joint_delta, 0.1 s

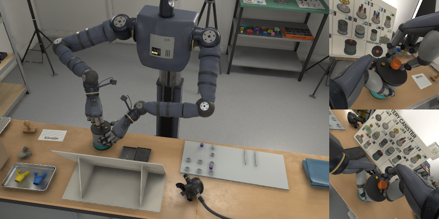R joints 56 62 -70 122 52 -58 35, 487 -195 141, 0 1 -100, 88 47 0, 17, tips 8 31 123, 25 62 125, 6 64 125, -9 40 60, -21 40 54. L joints 48 11 -91 93 -12 -48 143, 487 -186 75, 13 -83 -54, -99 -17 1, 87, tips 15 4 125, 22 -101 126, 5 -95 126, -12 -95 121, -28 -96 107. Torso joints 834. Base. Camera 1375 335 1112, -73 -18 -66, -26 96 3

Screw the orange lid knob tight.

R482471513528394396687485t514532486i497486495m499482492r500500499l500500499 L498501499500496498500485t498461499i499517503m499511499r500500500l500500500 B500500500
